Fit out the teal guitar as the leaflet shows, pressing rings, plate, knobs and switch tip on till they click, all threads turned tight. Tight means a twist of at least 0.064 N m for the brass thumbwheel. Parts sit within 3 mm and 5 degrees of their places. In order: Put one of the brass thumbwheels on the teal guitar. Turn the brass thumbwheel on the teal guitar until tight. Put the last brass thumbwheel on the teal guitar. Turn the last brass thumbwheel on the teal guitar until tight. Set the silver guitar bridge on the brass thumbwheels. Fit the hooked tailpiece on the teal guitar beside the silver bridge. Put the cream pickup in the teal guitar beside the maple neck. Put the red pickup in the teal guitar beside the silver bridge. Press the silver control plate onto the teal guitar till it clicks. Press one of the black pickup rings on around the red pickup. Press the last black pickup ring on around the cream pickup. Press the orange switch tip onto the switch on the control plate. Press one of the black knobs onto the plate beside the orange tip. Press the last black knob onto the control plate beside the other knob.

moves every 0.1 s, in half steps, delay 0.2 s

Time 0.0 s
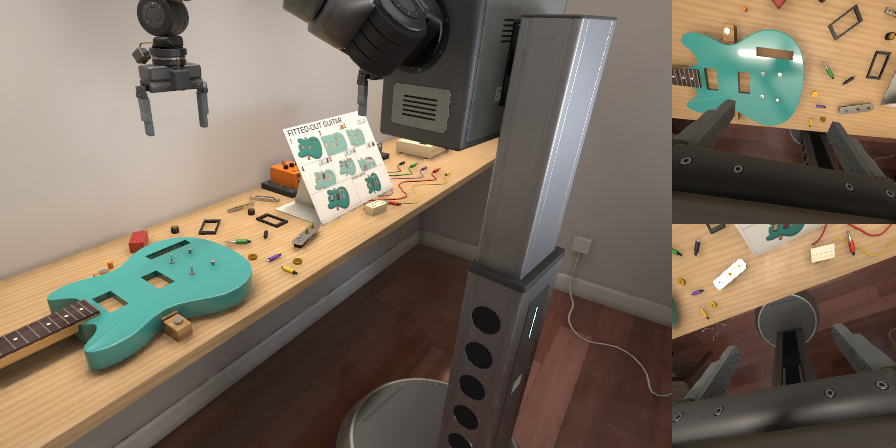C525 R529553528500600500570500572110e547463583 L420555476500600500569500572110e435461421

hold
R500504500 L500504500
R500516500e500518500 L500516500e500518500
R500534500e502534499 L500532500e500534500
R500546500e500546500 L500546500e500546500
R500554500e496552501 L500554500e498548501
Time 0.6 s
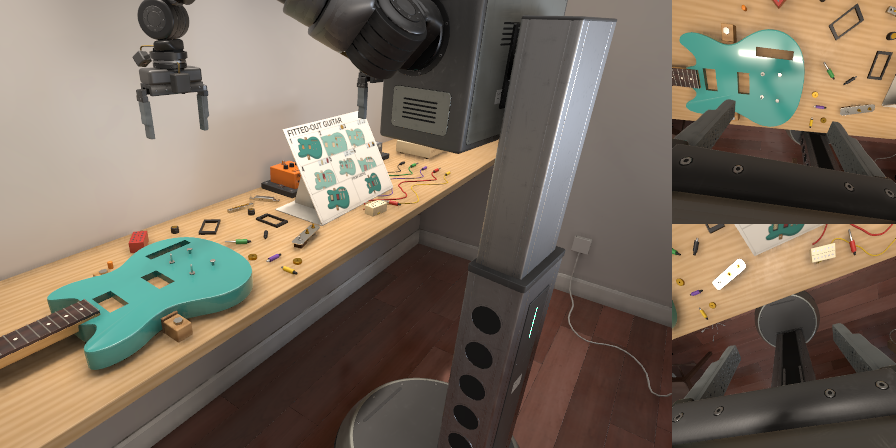C525 R529555528500600500570500572110e547465583 L420558476500600500569500572110e435463421

R500552500e496550501 L500552500e498548501
R500546500e500544500 L500546500e498544501
R500542500e500542500 L502542499e500542500
R502540499e500542500 L502540499e500542500
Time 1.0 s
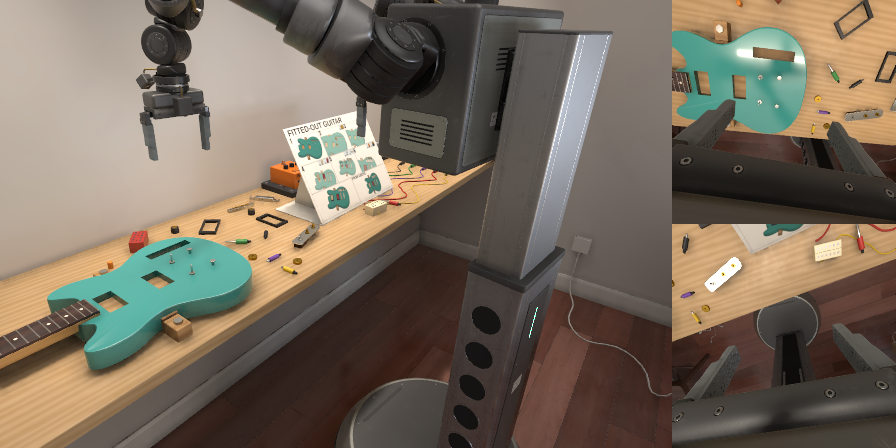C525 R529567528500600500570500572110e546476583 L419569476500600500569500572110e435473422

R502536499e503538501 L500536500e500540500
R500528500e506530500 L500528500e504536499
R500514500 L500514500
hold
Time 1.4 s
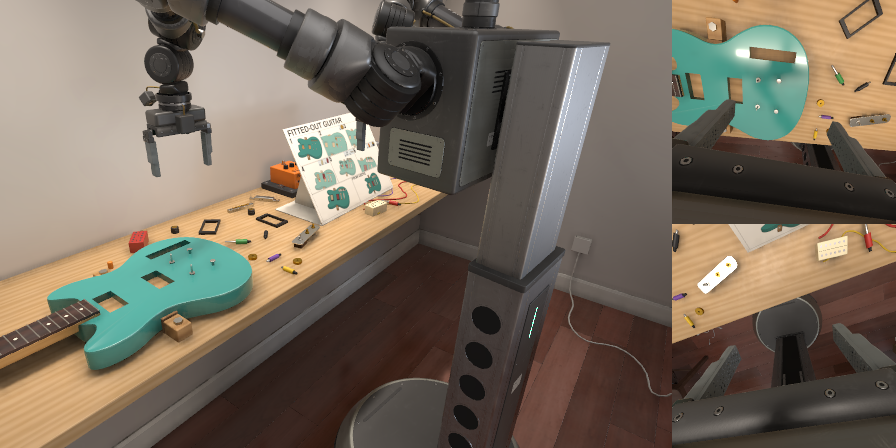C525 R529575528500600500570500572110e546485583 L419577476500600500569500572110e435482422

hold
hold
hold
hold
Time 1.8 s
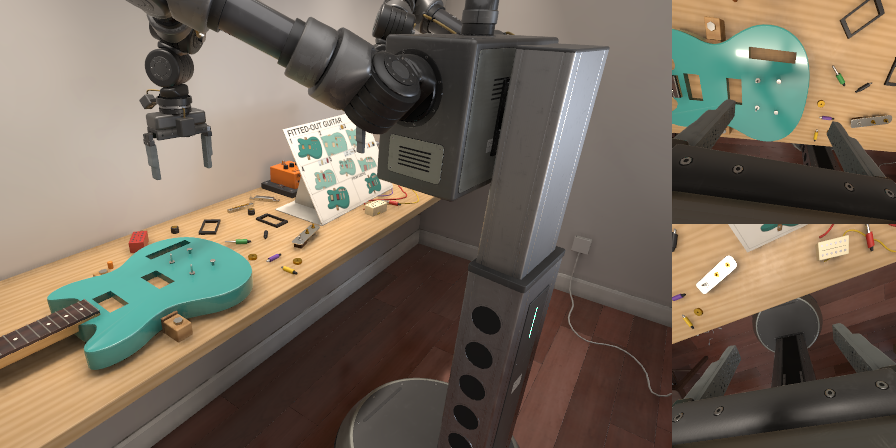C525 R529576528500600500570500572110e547486583 L420578476500600500569500572110e435484421

hold
L498498494
L493494485501498502500
L491492478501494502500
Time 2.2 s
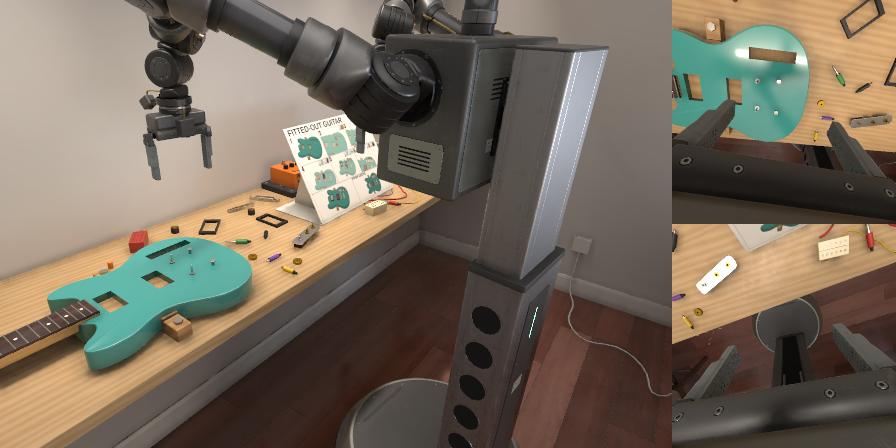C525 R529576528500600500570500572110e547486583 L419578476500600500569500572110e435484421

R500500500 L489492470501494502500e509494474
L484492463501494504500e511490469
L484490457501492504500e511492463
L484488450501490504500e513494456
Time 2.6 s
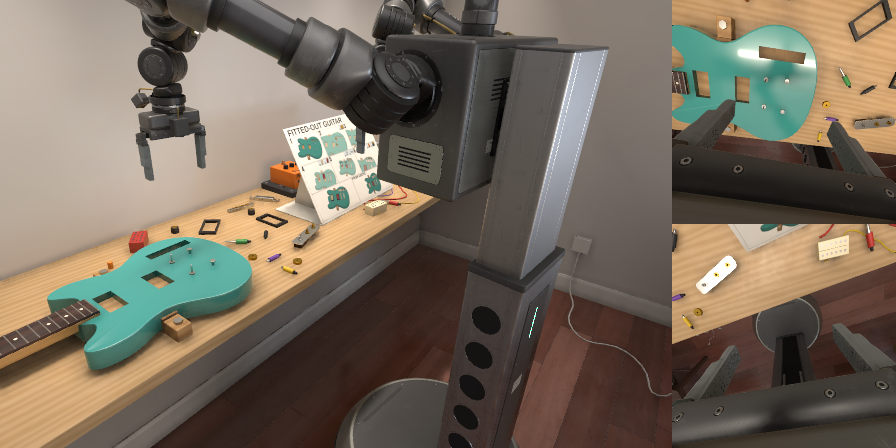C525 R529576528500600500570500572110e547487583 L417577471498600501567501574110e436484417

L485490444501490504500e515498449
L485492438501488504500e518500444
L490496434503488501500e519504440
L494500433504488501500e520508437
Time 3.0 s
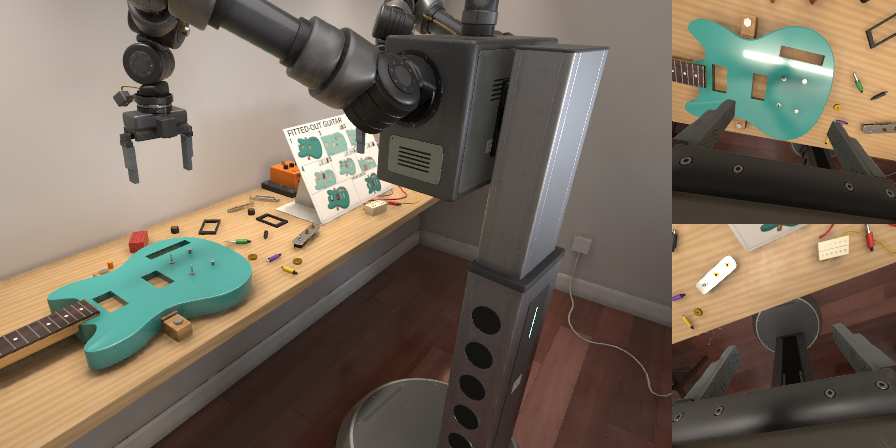C525 R529576528500600500570500572110e547487583 L413574460496600502561501579110e439482407

L498504434504488501500e521514435
L505512436506488498500e523522432
L512518439507488496500e523530432
L519526446509488495500e523536434
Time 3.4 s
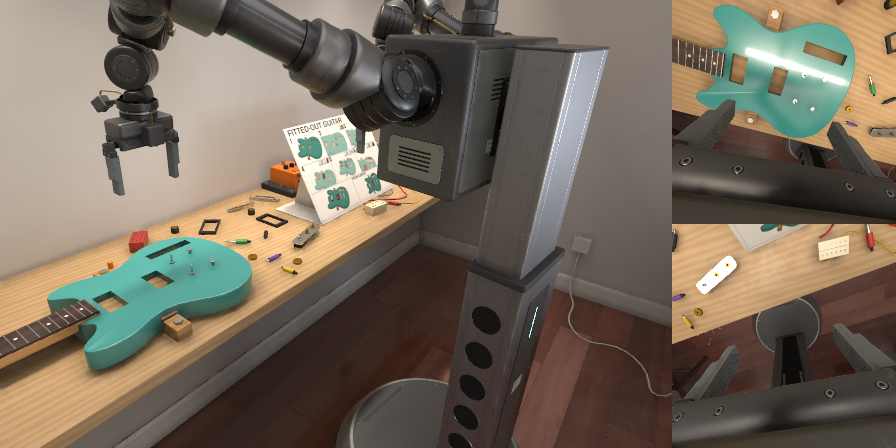C525 R529576528500600500570500572110e547487583 L412575445495600505554499584110e443484393

L524534455508492493500e521544435
L529540466510494493500e517554442
L535546478512496490500e517558447
L541550491513500489500
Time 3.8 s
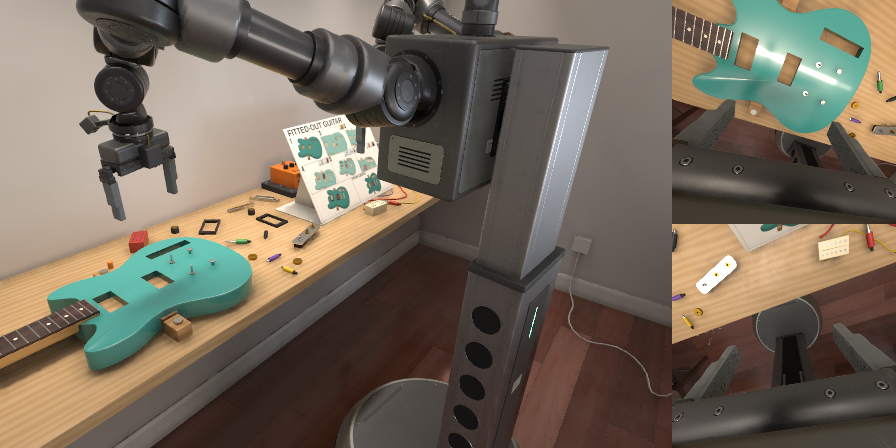C525 R529576528500600500570500572110e547487583 L416581434499599512547490588110e448493378

L546554507515504487500e508574464
L551554522515506487500e502582472
L553554536515510487500e495582485
L556550552515514489500e489582499
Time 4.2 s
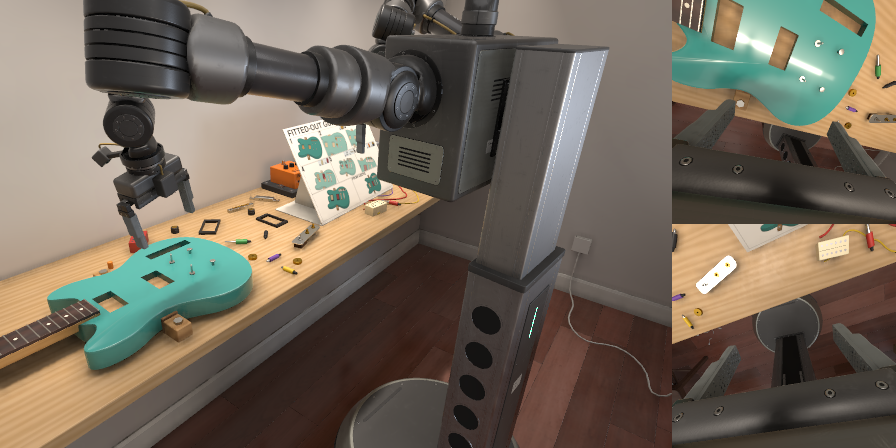C525 R529576528500600500570500572110e547487583 L425592434508597522546477586110e451507368

L558544564515518489500e486582509
Re502498499 L561538573516522491500e479578521
L562532577516526491500e473570534
L565522587517532493500e467566548
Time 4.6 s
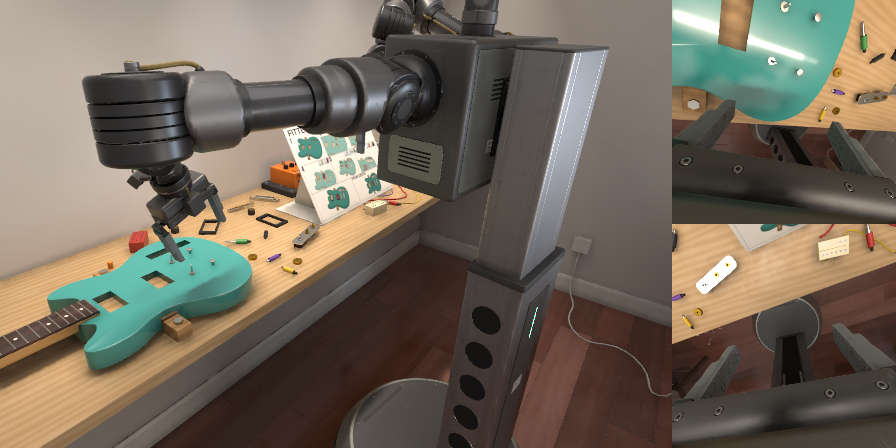C525 R529576528500600500570500572110e547487583 L438603445519593532553463576110e449525367

L564516585513532496500e464554558
L561510581512534498500e462546566
L558502578511536501500e460532573
L558498572508538504500e459518578
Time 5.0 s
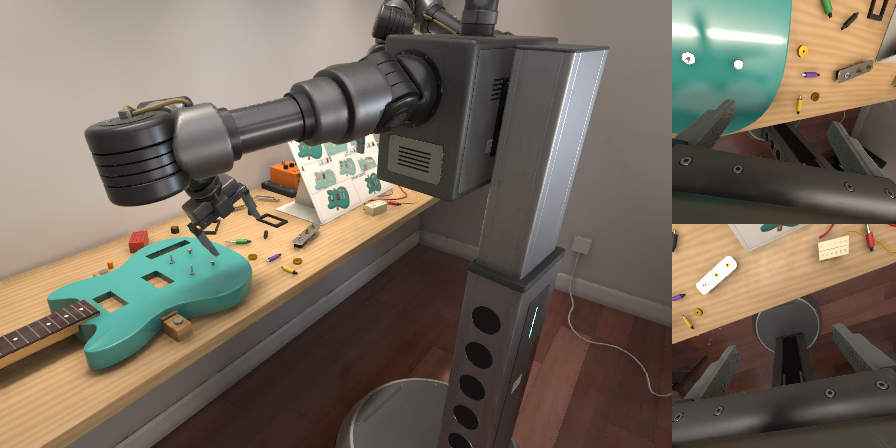C525 R529576528500600500570500572110e547486583 L451607463531588536567453558110e443539377

L553494563507538508500e461506582
L548492554505538511500e464496580
L542490546504538511500e467484582
L535488539502538512500e469474583
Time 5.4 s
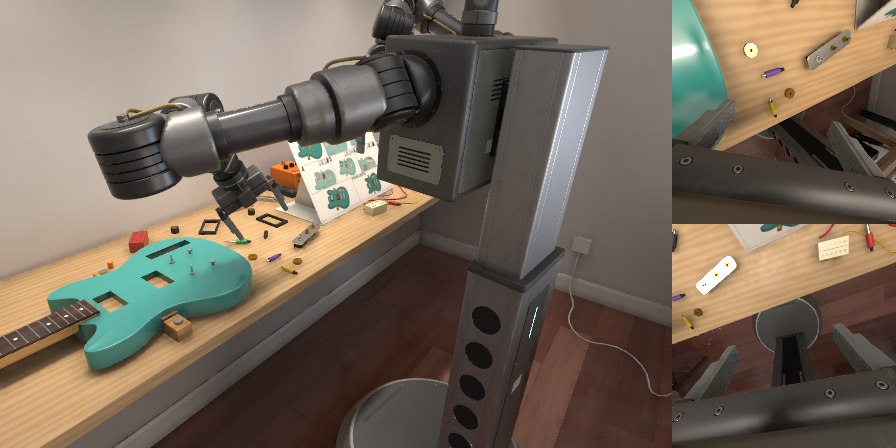C525 R529576528500600500570500572110e547486583 L463607477536588531582454534110e434544393

L528488529498536515500e474466577
L521488521497534518500e478460578
L513488515498532520500e484452568
L505486511496530520500e486448569
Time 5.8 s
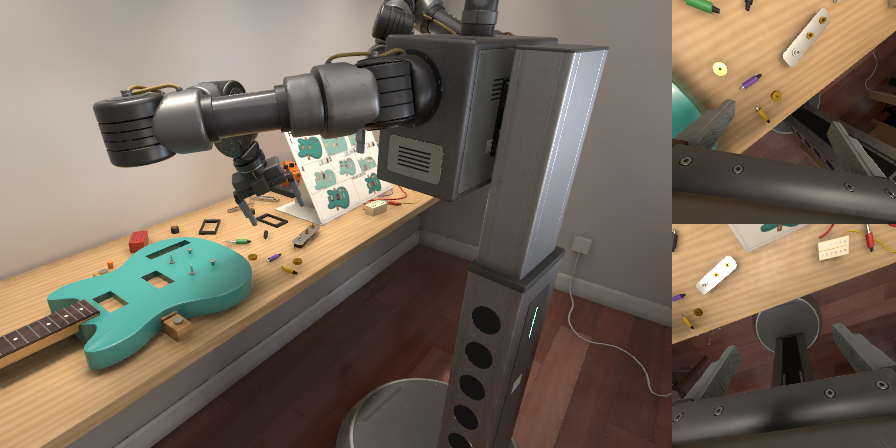C525 R529576528500600500570500572110e547486583 L470605485534592521592463510110e428539411

L500486506495528518500e491448559
L496488501493526519500e495446556
L491488499494522521500e500446552
L486488496493520519500e504448545
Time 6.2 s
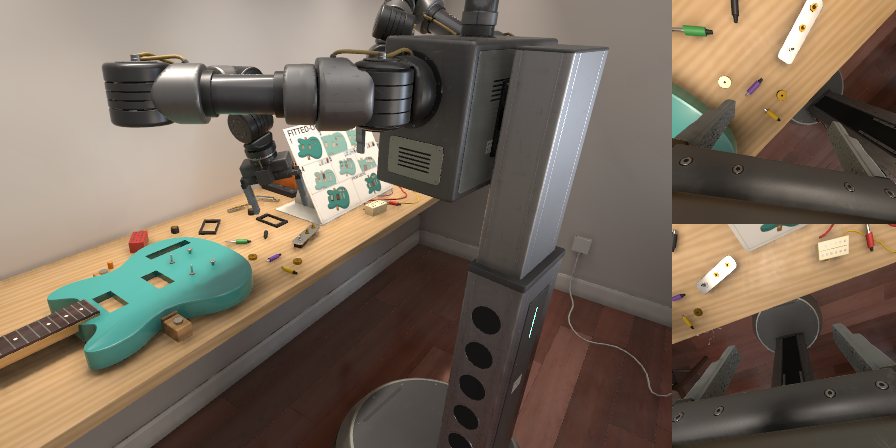C525 R529576528500600500570500572110e547486583 L471602487524596512597477489110e425528425

L484486495493518517500e506450538
L484486495495514516500e505454530
L486488494494512514500e507458529
L486490494496512514500e508462525
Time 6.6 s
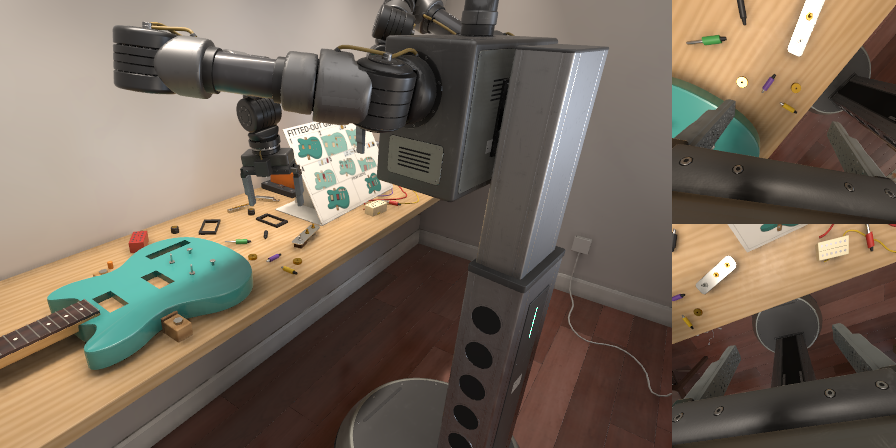C525 R529576528500600500570500572110e547486583 L468599486512599505597490476110e425517435

L486490494495510512500e505468517
L488490495497506509500e507476515
L492494496497504505500e505482509
L495496497499502503500
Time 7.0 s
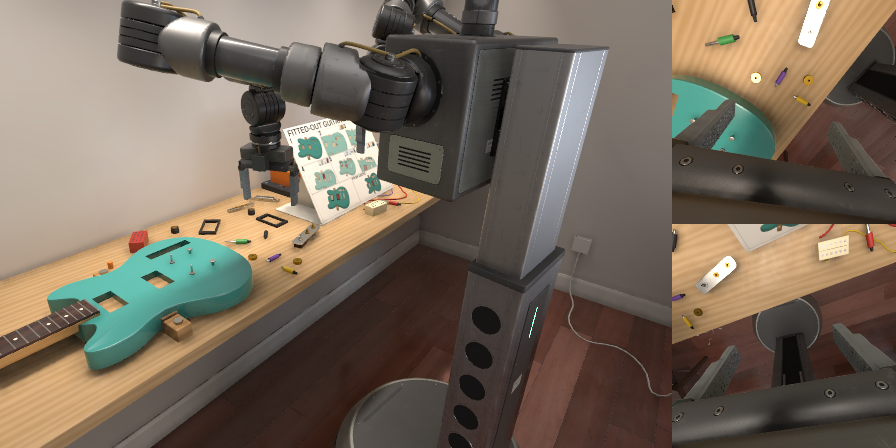C525 R529576528500600500570500572110e547486583 L465597485502600501595498469110e427509440

L497498499499500503500
hold
hold
L493520504500498500460e499506504
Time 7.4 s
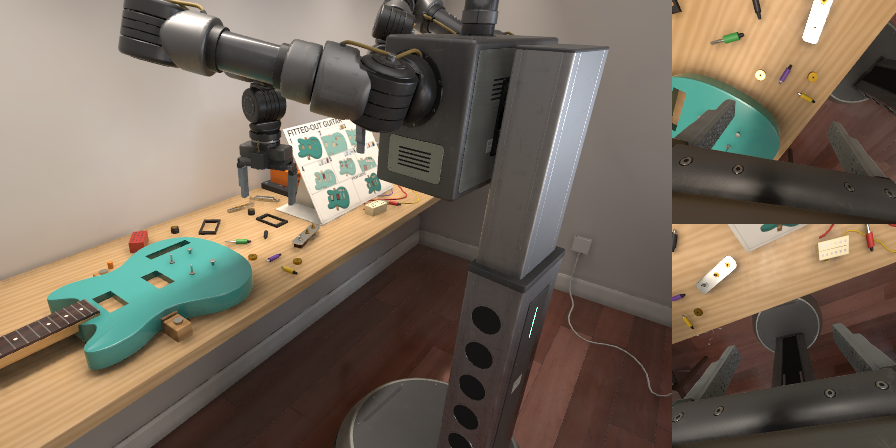C525 R529576528500600500570500572110e547486583 L464596484500600500595500467110e428506441

L482544508500498500460e499514509
L470570511500496500460e495538510
L465586515502492499460e491562505
L461596516502492499460e489578499
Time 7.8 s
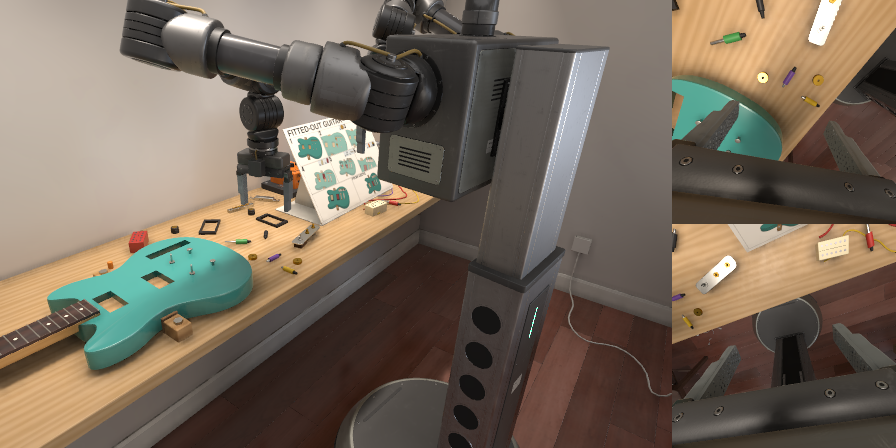C525 R529576528500600500570500572110e547486583 L461603486500600500595500469094e427507443

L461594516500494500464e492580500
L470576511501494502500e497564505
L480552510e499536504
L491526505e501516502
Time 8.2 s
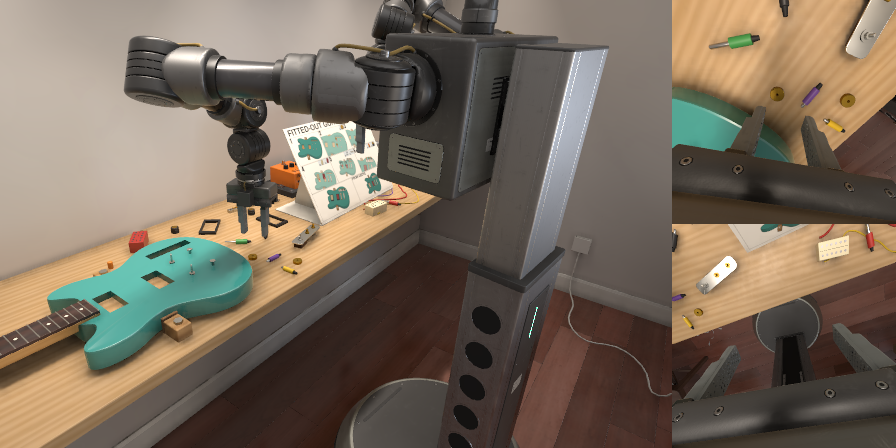C525 R529576528500600500570500572110e547486583 L453623489501600499597499474037e426522444

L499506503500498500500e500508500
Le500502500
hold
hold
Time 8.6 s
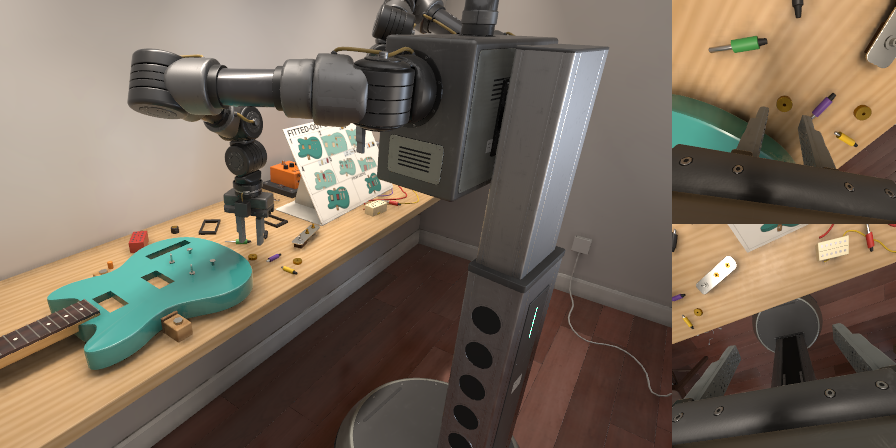C525 R529576528500600500570500572110e547486583 L451628490500600500597500476037e426528444

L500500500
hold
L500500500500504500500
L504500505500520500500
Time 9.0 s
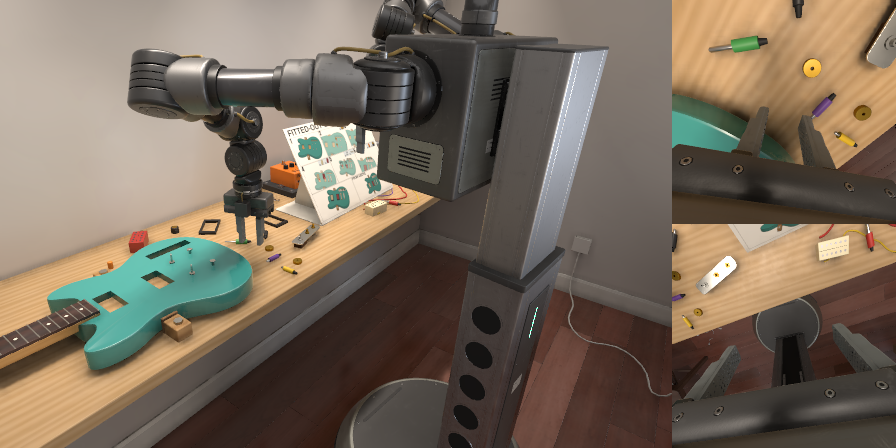C525 R529576528500600500570500572110e547486583 L451628490500600500597500476037e426527444

L507500510500538500500
L513498515500558500500
L515498521500576500500
L515500522502584499500e506492532
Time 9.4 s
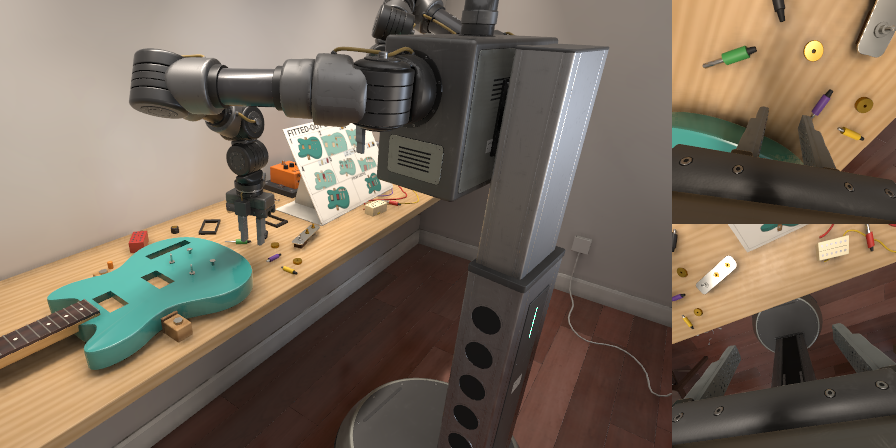C525 R529576528500600500570500572110e547486583 L452628491500600500590500457037e426527446

L517500522502588499500
L517500522500588500500
L515498522500586500500
L515498522500584500500
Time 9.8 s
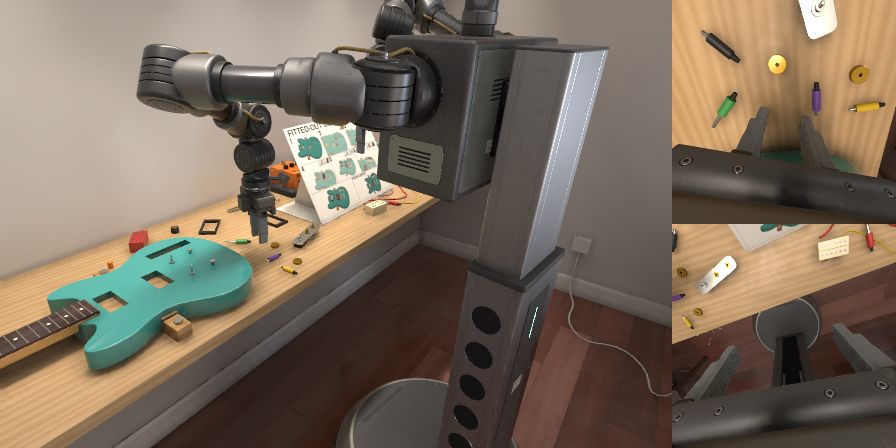C525 R529576528500600500570500572110e547486583 L456628496500600500547500412037e427526452

L515500521500580500500e511492534
L514500517500562500500e509492529
L507500510500542500500e505496515
L504500505502522499500e501496504
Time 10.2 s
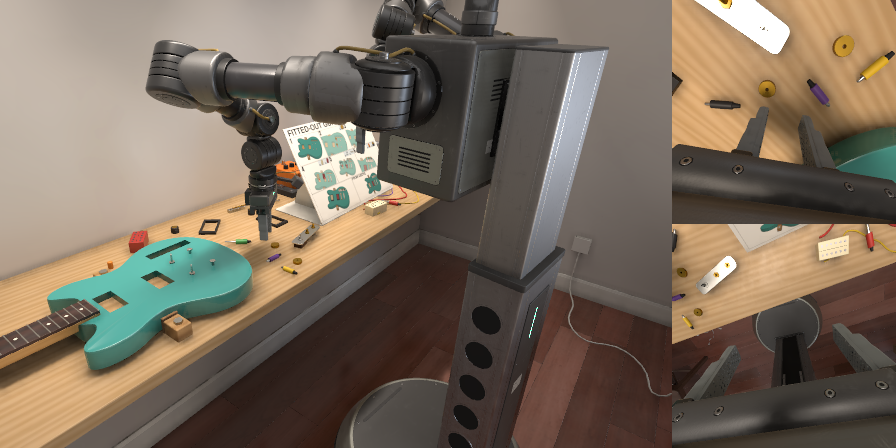C525 R529576528500600500570500572110e547486583 L459628501500600500489500401037e429525459

hold
hold
hold
L503500503498482501500
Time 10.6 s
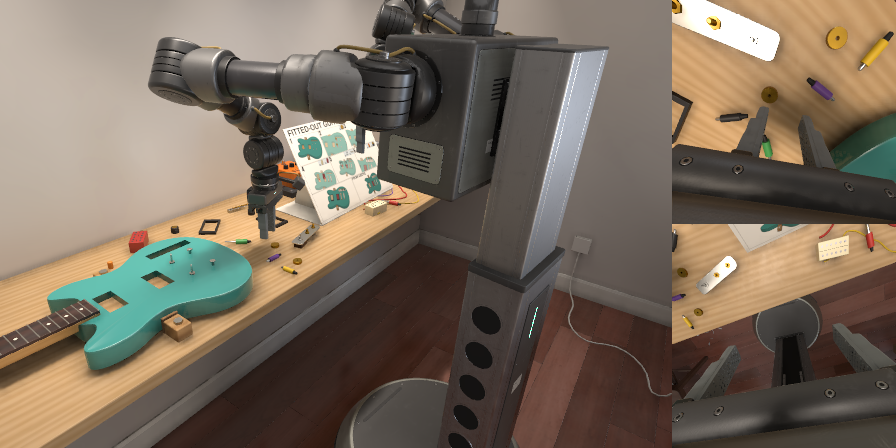C525 R529576528500600500570500572110e547486583 L460627502501600500475501403037e430524461

L506500506498464501500
L510500512500444500500
L511500515500428500500
L511500515500422500500
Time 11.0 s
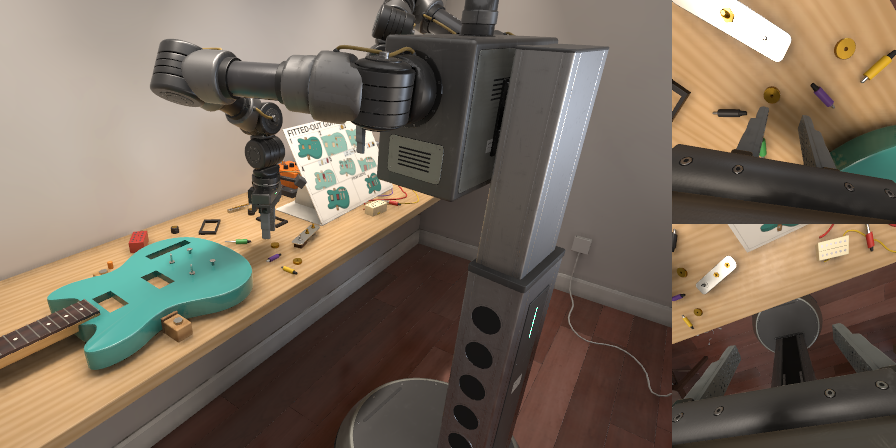C525 R529576528500600500570500572110e547486583 L461628503500600500493500400037e430525462

L511500515500424500500e505506515
L508500512500438500500
L507498508500458500500
L503500503500478500500
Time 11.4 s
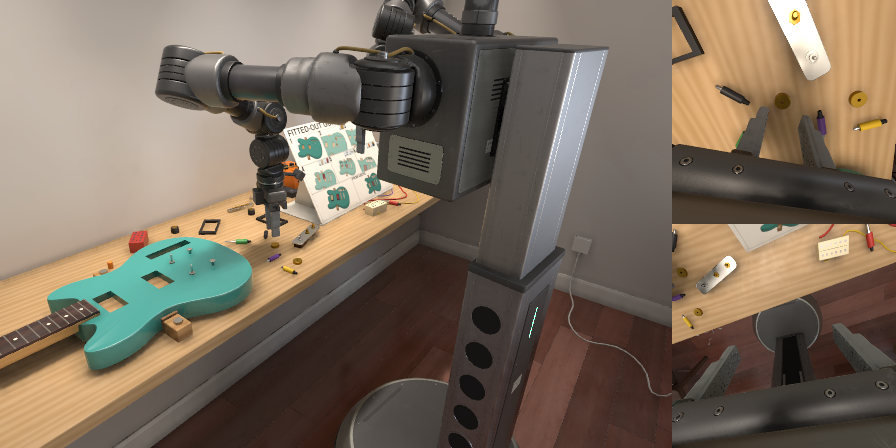C525 R529576528500600500570500572110e547486583 L463628506501600500547500412037e431527464

hold
L500500500
hold
L500502500
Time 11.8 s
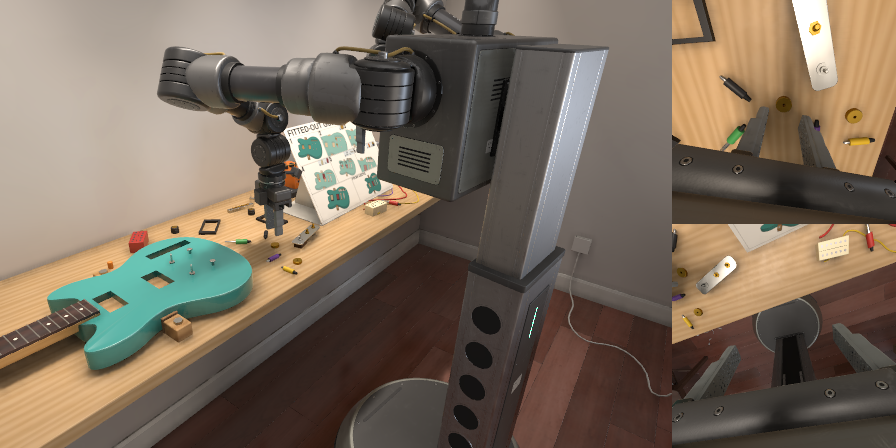C525 R529576528500600500570500572110e547486583 L464628507501600500559500419037e431528465

L500514500
L502528499
L500538500
L500538500
L500534500
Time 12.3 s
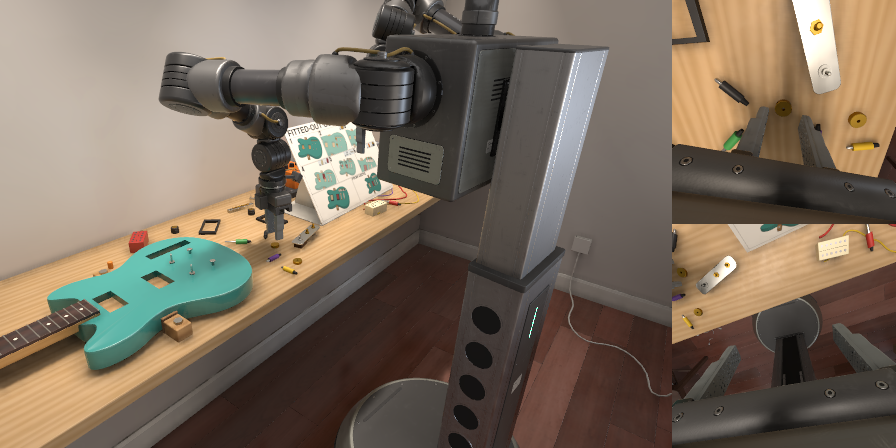C525 R529576528500600500570500572110e547486583 L464632507501600500559500419037e431530465

L500528500501500502500
L500516500
hold
hold
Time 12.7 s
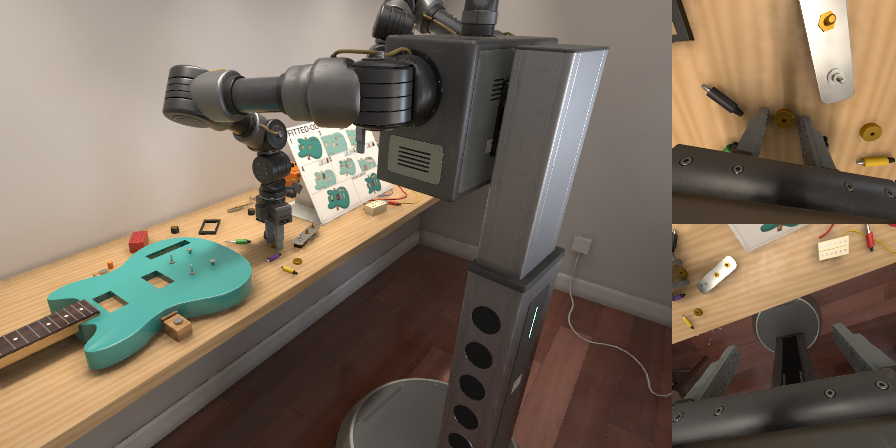C525 R529576528500600500570500572110e547486583 L464639507500600500559500419037e432536466

L500498500500500500481
hold
hold
hold
hold
